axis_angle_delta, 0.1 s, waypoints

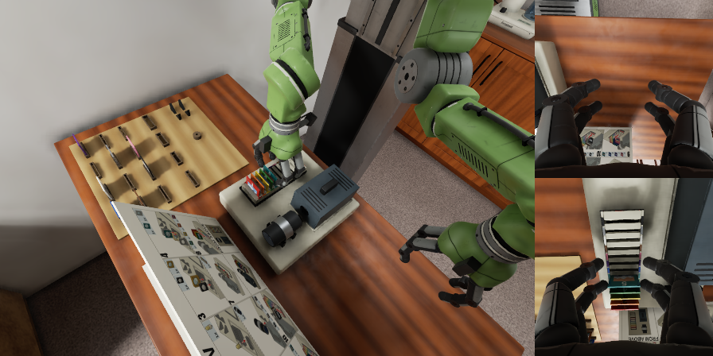R 322 80 104, 0 1 -100, 0 100 1, 54, tips 19 -35 146, 18 35 147, -18 33 146, -18 -33 146. L 259 444 150, 0 0 -100, 0 100 0, 67, tips 18 41 146, 18 -41 146, -18 -41 146, -18 41 146. Base. Camera 600 329 623, -39 -39 -83, -78 62 8

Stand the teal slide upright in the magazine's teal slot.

right position: 0.1 0.0 1.9; gripper: 5.8; thumb: 0.0 -0.3 0.0; index: 0.0 0.2 0.0; middle: 0.0 0.5 0.1; ring: 0.0 -0.4 0.1
left position: 0.0 0.0 0.0; rotation: 0.46 0.89 0.00 0.3; gripper: 6.7; thumb: 0.0 0.0 0.0; index: 0.0 -0.1 0.0; middle: 0.0 -0.1 0.0; ring: 0.0 0.0 0.0
base: 0.0 0.0 0.0
